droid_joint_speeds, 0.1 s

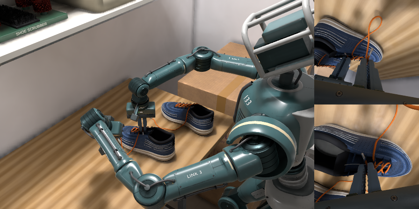R joints 95 -1 -99 62 94 -88 127, 522 31 115, 3 -10 -99, 90 44 -1, 6. L joints 70 39 -55 76 99 -85 -44, 561 165 163, 4 -60 -80, 97 21 -10, 3. Torso joints 373. Base. Camera 24 884 919, 37 -73 -57, -90 -43 -3

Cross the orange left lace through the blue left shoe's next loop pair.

[0.11, -0.18, -0.17, -0.02, -0.21, -0.13, -0.14, 0.93, 0.00, 0.00, 0.00, 0.00, 0.00, 0.00, 0.00, 1.00, 0.000, 0.000, 0.000, 0.00]
